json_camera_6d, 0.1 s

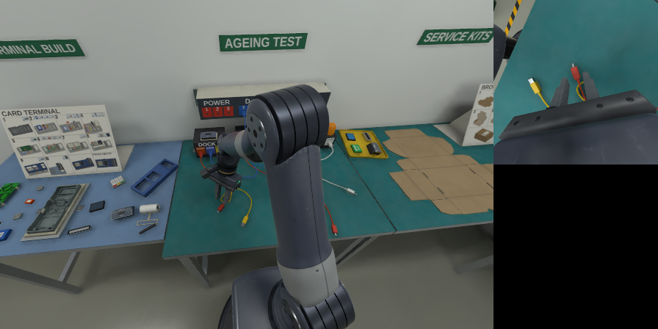R -94 127 702, -19 85 49, -83 -40 38, 29. Base. Head -6 47. Camera 654, 0 -68 -73
{"arm": {"position": [-0.094, 0.127, 0.702], "rotation": [-0.519, 0.337, -0.786, -0.834, -0.400, 0.379], "gripper": 0.029}, "base": [0.000, 0.000, 0.000], "head": [-0.104, 0.821]}

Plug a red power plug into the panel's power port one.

{"arm": {"position": [-0.093, 0.132, 0.707], "rotation": [-0.522, 0.338, -0.783, -0.832, -0.404, 0.380], "gripper": 0.029}, "base": [0.000, 0.000, 0.000], "head": [-0.104, 0.820]}
